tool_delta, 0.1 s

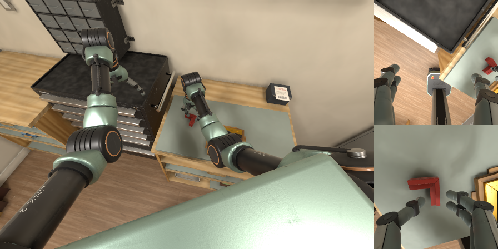R 34 656 483, 7 100 -3, 90 -7 -42, 38, tips 0 -28 145, 12 27 146, -12 27 147. L -268 474 456, 0 100 0, 95 0 31, 126, tips 0 75 145, 12 -74 147, -12 -74 147. Base. Camera 1556, 0 84 55, 100 0 0

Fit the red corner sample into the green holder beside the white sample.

R501499505t500500500i500500500m500500500 L500500500 B500500500
